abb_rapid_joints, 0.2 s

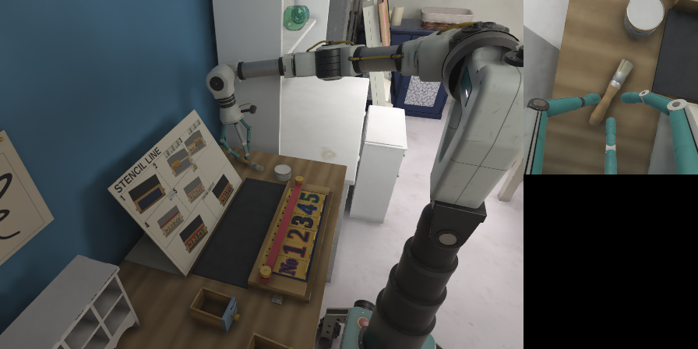R joints 74 28 -78 39 -103 94 115, 643 -268 48, -22 -5 -97, 22 97 -10, 36, tips 0 -24 199, 22 12 200, -21 12 199. Torso joints 411. Base. Camera 176 634 716, 32 -73 -60, -92 -39 -2
MoveAbsJ [73.8,27.7,-78.1,39.3,-102.9,93.6,114.7], vmax, fine, tool0;
g_MoveTo 36.0;
Set_thumb [0.0,-24.4,199.3];
Set_index [21.6,11.6,199.9];
Set_middle [-21.0,12.2,199.1];
Set_torso [411.4];
Set_base [0.0,0.0,0.0];

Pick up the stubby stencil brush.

MoveAbsJ [73.4,27.6,-78.1,38.7,-103.0,93.1,114.3], vmax, fine, tool0;
Set_thumb [0.0,-23.8,199.3];
Set_index [21.5,11.7,199.9];
Set_middle [-21.2,12.2,199.0];
Set_base [-0.1,0.0,0.0];
